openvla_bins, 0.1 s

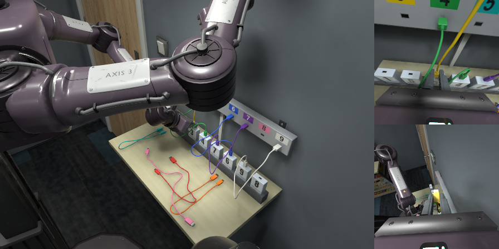R 62 -276 801, -29 12 95, 91 -26 31, 15. L 26 -3 1077, 62 15 77, 63 49 -60, 11. Base. Camera 796, 0 -77 -63

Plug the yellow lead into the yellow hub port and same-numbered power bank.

128 128 128 128 128 128 0 128 127 127 128 128 128 1 128 128 128
